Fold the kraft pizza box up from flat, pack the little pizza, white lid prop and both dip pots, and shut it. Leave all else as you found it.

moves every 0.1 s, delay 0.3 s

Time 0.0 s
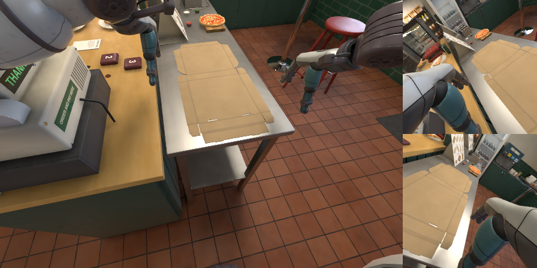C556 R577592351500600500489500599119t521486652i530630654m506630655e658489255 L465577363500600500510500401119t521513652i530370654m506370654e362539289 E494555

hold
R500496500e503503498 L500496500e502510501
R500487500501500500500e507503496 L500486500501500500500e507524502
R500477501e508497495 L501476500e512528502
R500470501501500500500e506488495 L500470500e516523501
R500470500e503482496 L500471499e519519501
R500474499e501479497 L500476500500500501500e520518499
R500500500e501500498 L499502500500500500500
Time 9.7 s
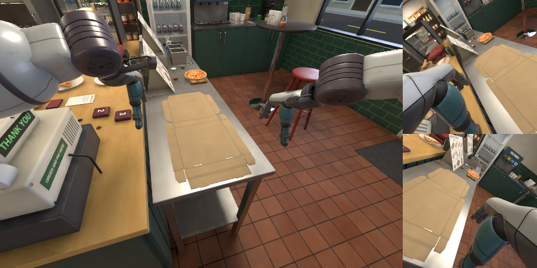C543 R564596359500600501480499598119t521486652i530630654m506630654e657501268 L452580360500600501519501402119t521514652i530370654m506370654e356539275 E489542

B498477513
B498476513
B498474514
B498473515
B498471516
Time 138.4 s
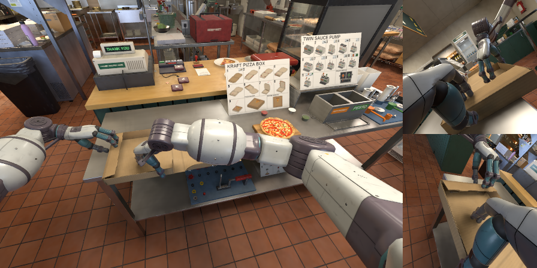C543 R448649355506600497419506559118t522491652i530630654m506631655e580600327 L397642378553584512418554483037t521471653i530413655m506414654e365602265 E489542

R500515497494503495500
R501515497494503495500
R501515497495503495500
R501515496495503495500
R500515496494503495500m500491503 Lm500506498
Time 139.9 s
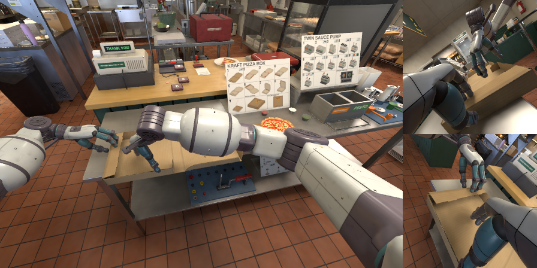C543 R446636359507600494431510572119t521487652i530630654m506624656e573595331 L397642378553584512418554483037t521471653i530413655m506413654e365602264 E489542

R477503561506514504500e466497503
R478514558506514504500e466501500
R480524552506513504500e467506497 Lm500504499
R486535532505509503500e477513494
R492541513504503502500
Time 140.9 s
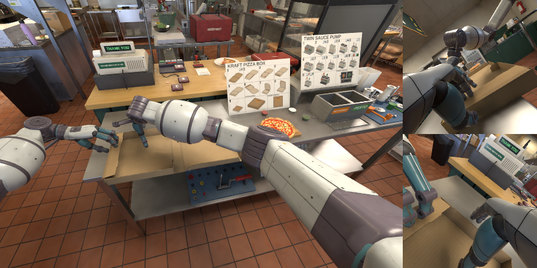C543 R429646402498600503458496591119t521487652i530630654m506631655e548595332 L397642378553584512418554483037t521471653i530413655m506413654e366602264 E489542

R497512497502492501500 L499506500m501504500
R498512498501494501500
R499512498501495501500
R499512498502495501500
R499511497502495502500
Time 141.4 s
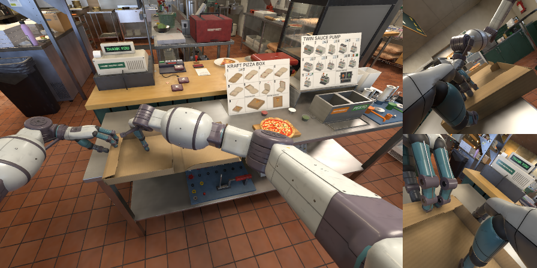C543 R425650400493599510441488580119t521486652i529630653m506631655e551597332 L397643378553584512417554483037t521471653i530413655m506414654e366602265 E489542

R499511497502495502500
R499511498502495502500i501498501
R499512498503495501500
R499511498503495501500t501500500e507503499 Lm500503499
R499511497502495502500i502498501e507503499
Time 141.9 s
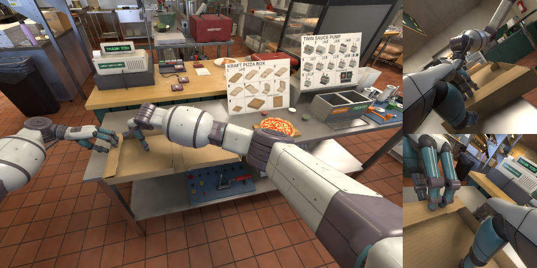C543 R424650399493599508435489575119t521486652i529631653m506631655e552596332 L397643378553584512418554483037t521471653i530413655m506414655e366602264 E489542

R499511497502495502500 L499505500499500502500
Rt499501500 L500506500498500508500
R499511497503497502500 L500508500496500514500
Rt498502500i503496502 L500509500495500518500m499503500
L500512500495500519500
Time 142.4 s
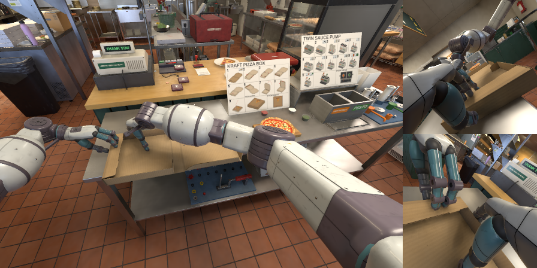C543 R424650398492599507430490571119t523485652i529632653m506631655e552594333 L397643378552584512417554483037t521471653i530413655m506413654e365602264 E489542

Rt498502501i504495502 L499514500496500514500
Rt498503500i504494502
Rt497503500 Lm500504501
R500512497i504494502
Rt497505501i504495502 Li500501500m501504501
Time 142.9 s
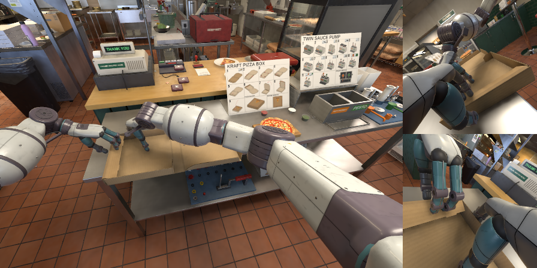C543 R423650399492599507430489570119t523485651i529632653m506631655e552594333 L396645378531595507407531481037t521471653i530413655m505413654e362598264 E489542

Rt497507502
Rt497508502
Rt497507501i504492503
Lm500503499
Ri504491503
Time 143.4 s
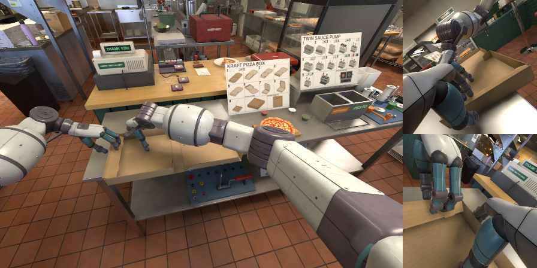C543 R423650398492599507430489571119t522485651i530632653m506631655e552594333 L396645378530595507407530481037t521471653i530413655m506414655e362597264 E489542

R499512498t496507501i503490504
Ri503489504
hold
Ri503488504
Lm500503500
Rt496506501i503488504
Ri503487504
hold
Rt496506501
Lm500502499
hold
Ri503489503 Li500500499
Rt496507501 Li501500500m500503500
Ri503489503
hold
Rt495506501i503490503
hold
Ri503489503 Li499500500
Ri503488503
Ri503488503
Ri503488503
Ri502487503
Ri502486503 Li500501499
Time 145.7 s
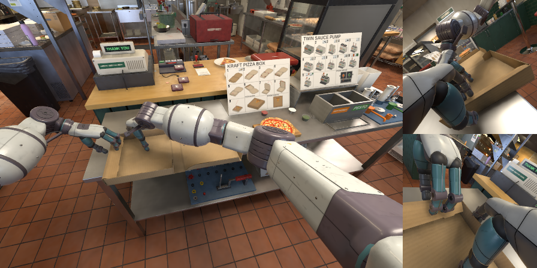C543 R423650398492599507430489571119t521486651i530627654m506631655e552595333 L396645378529595507407530481038t521471653i530413655m506413654e362597264 E489542

Rt496507501 Lm500503500
Ri502486504 Li500501500m499503501
Ri503487503
hold
Li500501500m500504500
hold
Lm501504499
Ri502486504
hold
Ri502486503 Lm500504499
hold
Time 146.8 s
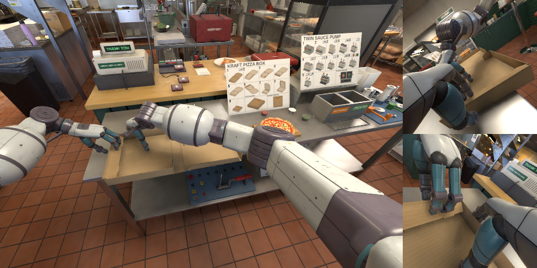C543 R423649398492599507430490571119t521487651i530625654m506631655e552594333 L396645378530595507407530481037t521471653i530413655m506413655e362597264 E489542

Rt497505500
Rt498505500 Lm500504498
Ri502487503
Rt496505501 Lm500505498
Rt497505501 Lm500505499
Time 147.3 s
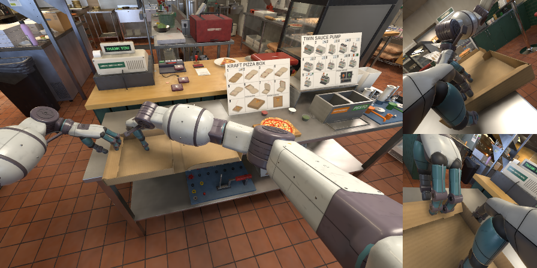C543 R423649398492599507430490571119t521487651i530625655m506631655e552594333 L396645378530595507407530481037t521471653i530413655m506413655e362597264 E489542

Rt498505501
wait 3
L501506500498500505500t500499500i500499500m500502500
Rt499505501 L504508500497499510500t500496500i500503500e496492500
L506509501497499513500t501494499i500504499e495490501
L506510501497499513500
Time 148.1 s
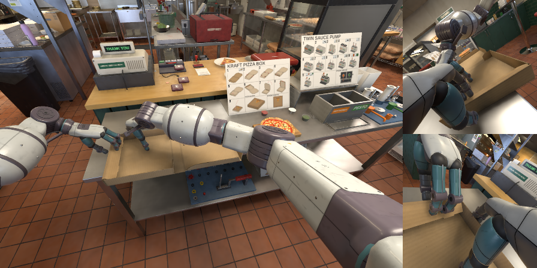C543 R423649398492599507430489570119t521487651i530625655m506631655e552594333 L397645377529595506407530481037t521471653i530413654m506412654e362597264 E489542

Ri501488503 L505510501497500513500
L504511501497500512500i500501500
L502511501497500510500
L501511501498500508500
L499509501499500506500
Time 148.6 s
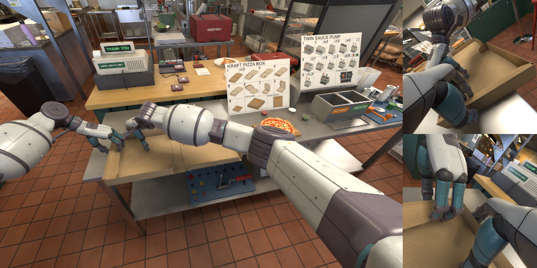C543 R423649398492599507430489570119t521486651i530624655m506631655e552594333 L399647378512599503403512479030t522465652i530416654m506413654e361594265 E489542

L498507500499500503500
Rt499506501
hold
hold
hold
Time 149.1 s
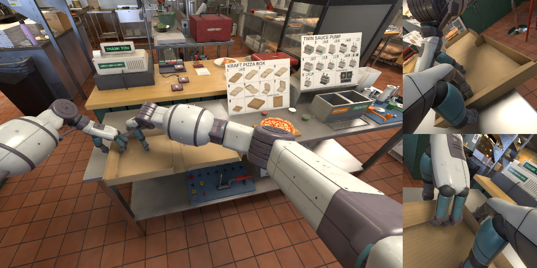C543 R423649398492599507429489570119t521486651i530625655m506631655e552594333 L400649378501600501402501479030t522466652i530416654m506414654e361592267 E489542

hold
hold
hold
hold
Ri501487503
Rt500506501
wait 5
Ri500487503
hold
hold
hold
Ri501487503
Li500501500
Lt500499500i500501500
Ri502487503 L497506499499499501500t500498500m500502500
L496506498
L494506498
L495505498
hold
hold
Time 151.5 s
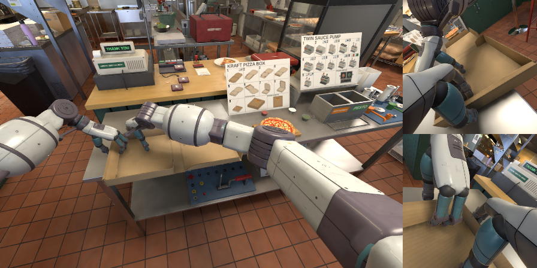C543 R423649398492599507429489570119t522486650i530625655m506631655e552594333 L400650378501600500402501478029t522465652i530416654m506415654e361592266 E489542

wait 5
Lt499502500i500501500m500501499
Ri500488503 Lt499502501i500497501m500501500
Lt499499501m500501500
Lm500500501
Rt499506502 Lt500496500m500501500
Lt500496500m500501500
Rt499506501i501488502 Lt500496500
hold
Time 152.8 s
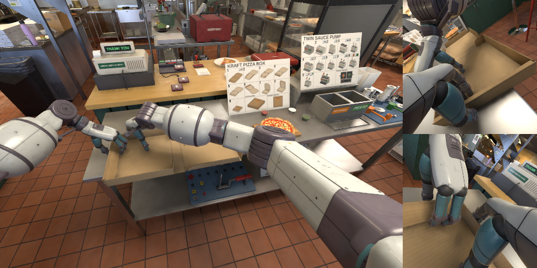C543 R423649398491599507429489570119t521486650i530626655m506631655e552594333 L399650377500600500402500478031t521464653i530412655m506413655e361593266 E489542

Ri501490502 Lt501493498i500507499m500504499
Ri501490502 Lt502480493i500516496m500509497
Ri501489503 Lt504469487i500523493m500513496
Lt504469487i500522493m500512496
Ri501489502 L500501501500500500500t504471487m500509497
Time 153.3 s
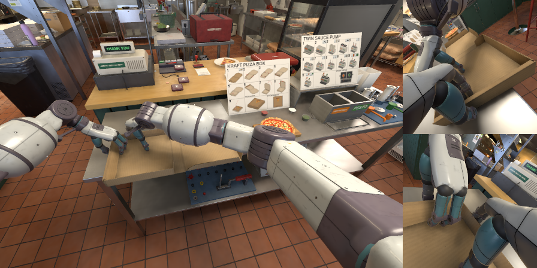C543 R423649398492599507429489570119t521486651i529623655m506631655e552594333 L399650377500600500402500478026t522460653i530413655m506413655e361593266 E489542

Lt503474489
Rt500506501i501491502 L502500502i499516495m501507498
Ri501491502 Lt503474489
Li499516495m501507498
Rt501505501i501491502
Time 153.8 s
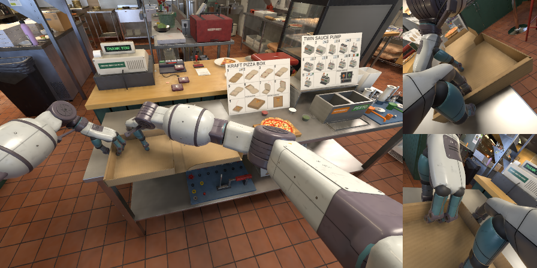C543 R423649398491599507429489570119t521486650i529620656m506631655e553594333 L398651377500600500402500478010t522452650i531422653m506421652e361593266 E489542

hold
hold
hold
hold
Lt502477491i499513496m500505498
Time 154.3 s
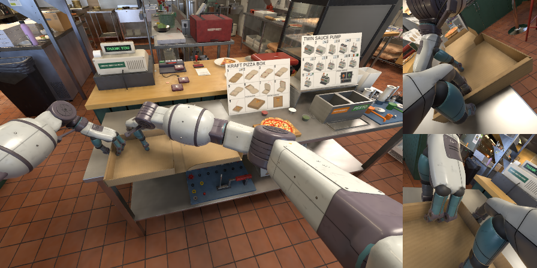C543 R423649398492599507429489569119t521486650i529622656m506631655e553594333 L398651377500600500402500478009t522452651i530423653m507423653e361593266 E489542

Lt501490497i500505498m500502499
Rt501505501i502491502 Lt500501500i500499500m500499500
hold
Lt500500499i500499500m500499500
Ri501492502 Lm500499500
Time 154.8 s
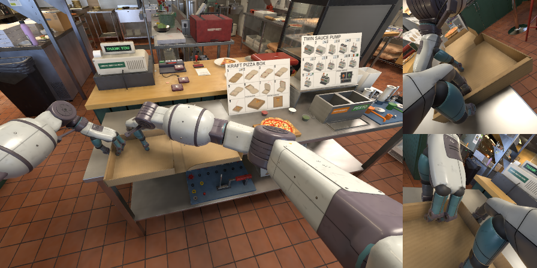C543 R423649398492599507429489569119t521486651i529622656m506631655e553594333 L398651377500600500402500478009t522453651i530424653m506423653e361593266 E489542

Lt499501501i500497501m499498501
Ri500491502 Lt500488497i499506499m500502500
Ri500491502 Lt502475491i499515496m500508498
Lt503468487i499521493m500511496
Li500518493
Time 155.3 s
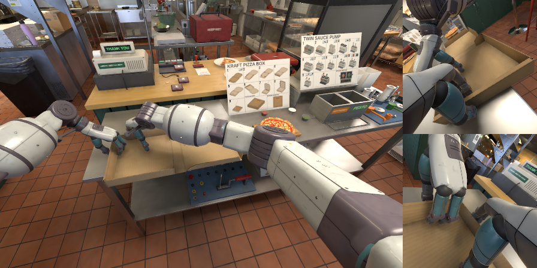C543 R423649398491599507429489569119t522486651i530623655m506631655e553594333 L399650377500600500402500478018t522458652i530420654m506420654e361593266 E489542

Lt503471488i500518494m500508497
Li500517494
Ri501492502 L502499501501500498500m501507498
Ri501493501 L501498502501500495500t503473488i500516494m501507498
L501496502501500493500
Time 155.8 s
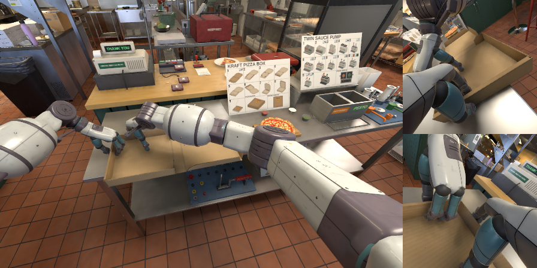C543 R423649398492599507429489569119t521486651i530623656m506631655e553594333 L398651377500600500402500478004t522451651i530427653m506426652e361593266 E489542

Rt502505501 L501495502502500493500
L501494502502500493500
L501493502502501493500
L501493502
Ri500495502 L501494502501500497500
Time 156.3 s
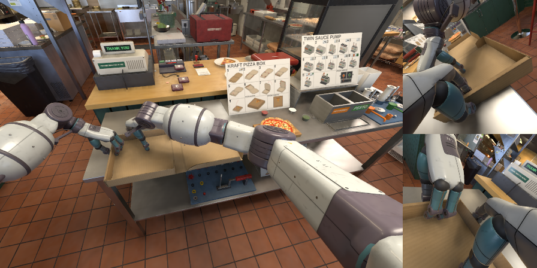C543 R424649398492599507429489569119t521486650i530620656m506631655e553594333 L398650376508600502403508478004t523451651i530427653m507426653e361594264 E489542

Ri500494502
hold
Lt503471487i499519492m500510496
Ri501493501
Ri501494501
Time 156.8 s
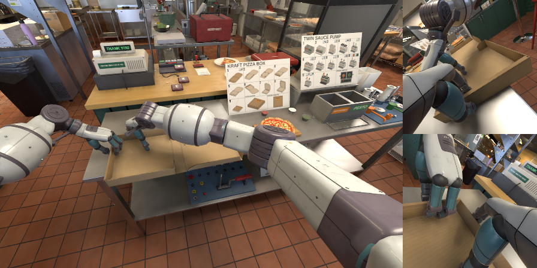C543 R423649398492599507428489569119t522485650i529621656m506631655e553594333 L398650376513599503403513478003t523450651i531427653m506426654e361595263 E489542

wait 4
Ri502495501
hold
hold
Ri501495502
Ri501494502
Rt501506502i501495501
Ri501494501
hold
Ri501498500
Rt501506501
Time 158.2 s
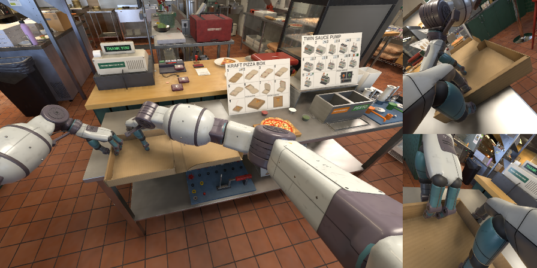C543 R423649398492599507429489569119t522485650i530622656m506631655e553594333 L398650376513599503403513478003t523450651i531427653m506426654e361595263 E489542

Ri500498501
Ri500496501
Ri500496501
Ri501496501
hold
hold
hold
Lt502472487m500510495
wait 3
Ri501497501
hold
hold
R501511500 L502495503500500500500
R500501503 L502496503499500503500
R501489506i501497500 L503498503499500507500
R510475506502497502500i501498500 L504500503498500509500
R523464503502494502500t500498501i500503499 L503503501498500509500
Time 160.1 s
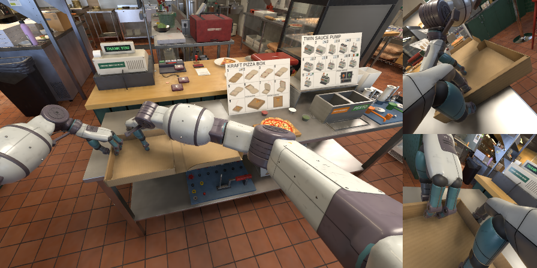C543 R424649398492599507428490569119t521486651i530623655m506631655e553594333 L398650376513599503403513478003t523450651i531427653m506427653e361595263 E489542

R533462494501486502500t499496500i500508498e544480506 L502502500498500506500
R535466482501479503500t499496500i499508498e550481504
R530475470500475503500i500506499
R523485462499475503500
R515493458499474503500i500501500
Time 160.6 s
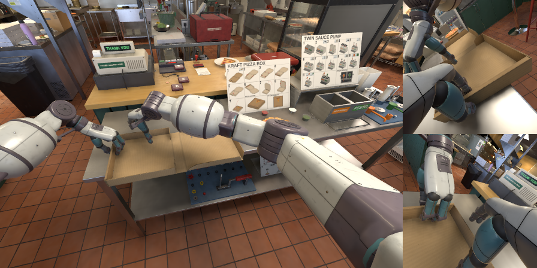C543 R431637399489599509423486562118t522488652i530623655m506631655e563589334 L399650377500600500402500479003t523450651i531427653m506427653e361593265 E489542

R510498456499474502500
R503503456499474502500
R496506458499474502500
R484512463499474503500
R473517470499475503500
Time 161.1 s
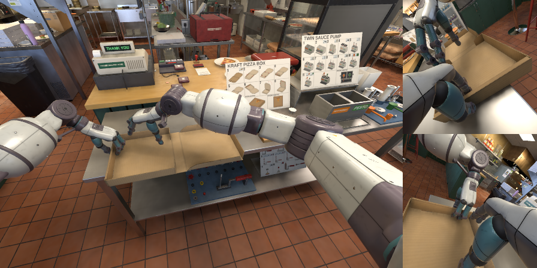C543 R441629380481598505405481524119t521486652i530629654m506631655e581586333 L399650377500600500402500478003t523450651i531427653m506427653e361593265 E489542

R465520480499480502500e459514501
R463521489499487501500e458510502
R467517496499494500500
R474515498
R486507499
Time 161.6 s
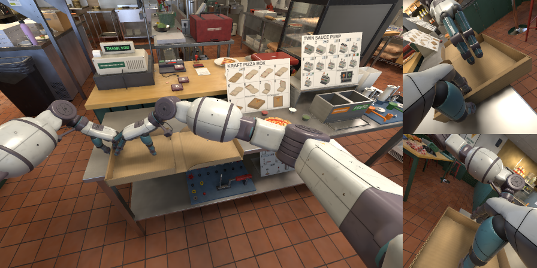C543 R432635364476597497404476484119t521486652i530630653m506631655e572593331 L399650377500600500402500478003t523450651i531427653m506427653e361593265 E489542

R495503499
hold
hold
hold
L500500500
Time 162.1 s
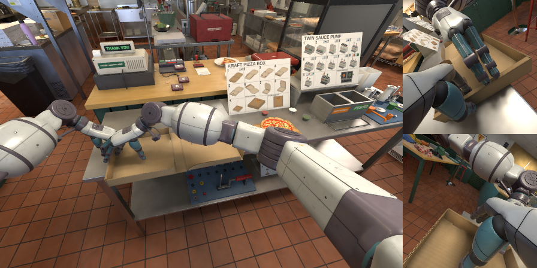C543 R421640362477597494405476479119t521486652i530630653m506631655e561595332 L399650377500600500402500478003t523450652i531427653m506427653e361593265 E489542

R500499499 L500499499
hold
R500499499 Le498496498
hold
L500500500
L501501499500500500500
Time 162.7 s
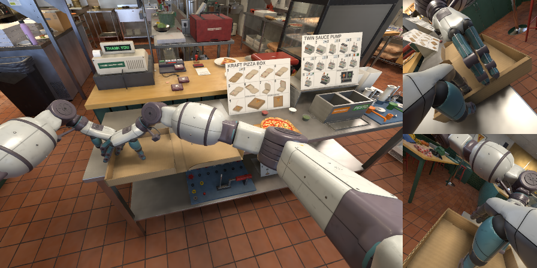C543 R421640362476597495405476479119t521486652i530630653m506631655e561595332 L399650376500600500402500478003t523450652i531427653m506427653e361593265 E489542

R501503500500500501500
R503508500499499503500 L500500500
R505512499499499504500 L500500500
R505512500499499503500 L501500499
R502510500500499501500 L502500499500499500500t502472488m501511495
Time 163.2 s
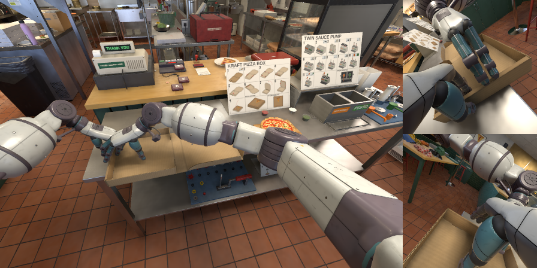C543 R421641362476597495405475479119t521486652i530630653m506631655e561596331 L399650376500600500402500478003t523450651i531427653m506427653e360592265 E489542

R500511500500499499500m500499500 L502500499
R500512499501500497500 L502500498
R500515500501500496500i500498501m500497501 L503499498
R500516500501500495500i500496501m500495501 L503499498500499500500t502473488i499517493m500510495
R500516500i500494502m499494502 L502499499t502474489i499516494m500509496
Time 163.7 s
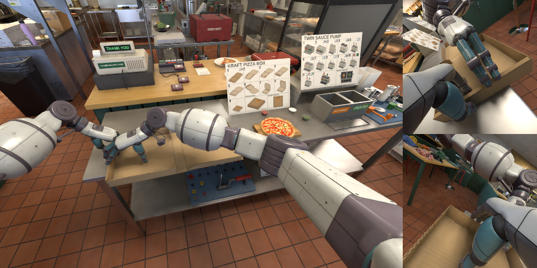C543 R422645362472596493407471477119t521486652i530632653m506633654e563600329 L399650376500600500403500477003t523451652i530427653m507427653e360592264 E489542

R501515500501500493500i499493502m499492502 Lt502479492i499512496m500507497
R501516501501500492500 Lt501485495i499508497m500506497
R501516501501501491500i500492503m500491503 Lt501492497i500505498m500503498
R501517501502501490500i500491503m500490503e492488506 L500499500t500499500i500501500m500501500
R502516501502500490500i500490504m500489503e492486507 L500498500t501500500i501500500m501500500
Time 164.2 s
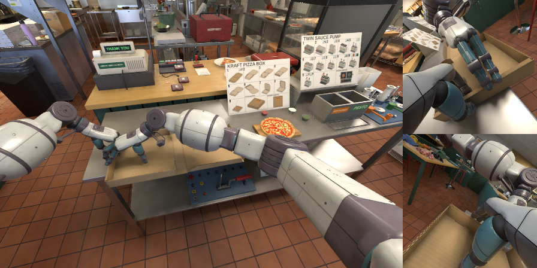C543 R422646362472596494407472477119t521486652i530633652m506635653e562601329 L400650376500600500403500476004t522451652i530428653m506427653e360593264 E489542

R503515502502500490500i500487504m500486503 Lm501500500
R504513502501500492500t501503501i500485505m500488502 Li500501499m500501499
R504512502502501493500i500484505m500490501 Lt500500499m500501499
Rt501503501i500486504 Lt500504500i500499499m499498499
Rt501502501m500495501 Lt500509500i500497499m499495499
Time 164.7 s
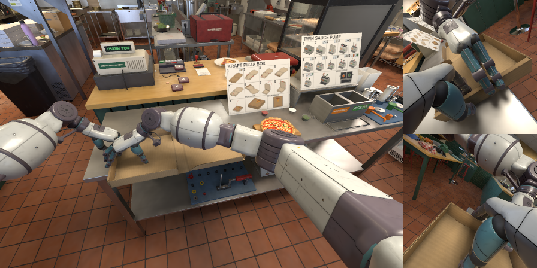C543 R421648362480598495405480477119t521484651i530634652m506629655e559597331 L401650376500600500403500477008t522452652i531424654m507424654e360593264 E489542

R503513503501500495500t501500500m500498500 Lt500510501i500496499m499494500
R503513503t500499500m501500500 Li499496500m500496501
R503512502500500497500m500502500 L498500502i499498500
R504509502500500501500i499493502m500503500 Lm500500501
R504506502499500504500i499494502m500504499 Lt500501500i500501500
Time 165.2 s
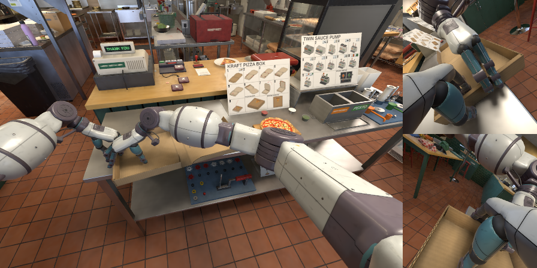C543 R421647362482598496404482477118t522487652i530627654m506624656e558596332 L401650376500600500403500476023t522461653i530416654m506418653e360593264 E489542

R504503502499500506500m500504499 Li500502500
R503501502498500508500i500497501m500504499 L499501501i500503500
R503499502498500510500i500498500 Li500504500m500502500
R502498501497500510500i500499500 Lm500502500
R501498501497500511500i500501500 Li500504500m500502500
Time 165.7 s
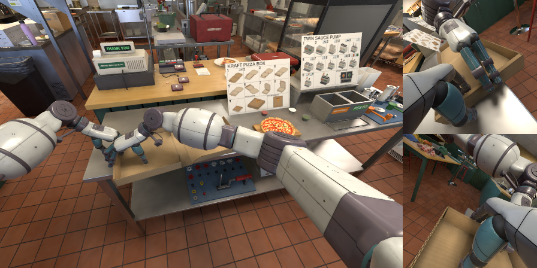C543 R422647362476597494406475477119t522486652i530624655m506629655e561598330 L401649376500600500403500477027t522463653i530414654m506416655e360592264 E489542

R499498501497500510500i500504499
Ri500507498
Ri500507498 Li500503500
Rt500502501
hold
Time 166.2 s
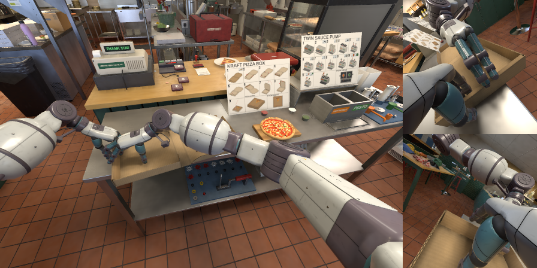C543 R422644362463592491410462478119t522485652i530623656m506630655e564605326 L400649376500600500403500477025t522463653i530417655m506418655e360592264 E489542

Li500503499m500500499
hold
R499503500499500504500
R499504499498500506500 Lt500504500i501498499m500497500
R499506499498500508500 L499503500500494500500i501497499
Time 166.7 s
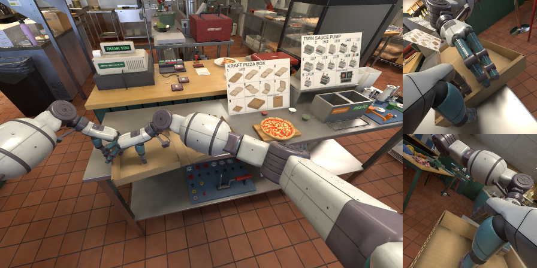C543 R422644362462592491411461479119t521486652i530629654m506630655e564606326 L400649376500600500403500476025t522463653i530417655m506418655e360592264 E489542

R499508499498500508500 L500504500500488500500t500500501i501500500m500501501
R498509500498500507500 L500505499500489500500t500496500i500498500m500504500
L501504498i499498500m500499500
Lt500495500m500499500
L500502500i500498501
